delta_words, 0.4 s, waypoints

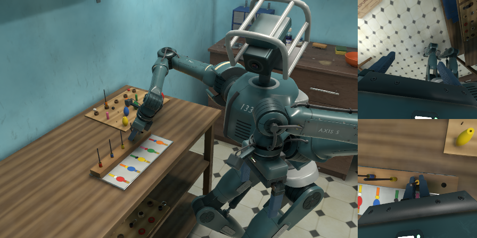R -210 773 1104, -48 87 11, 22 0 98, 11. L 175 541 536, 0 100 0, -33 0 94, 110. Base. Camera 822, -1 53 85, 100 2 0

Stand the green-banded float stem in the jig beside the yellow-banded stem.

R open 13 B500500500
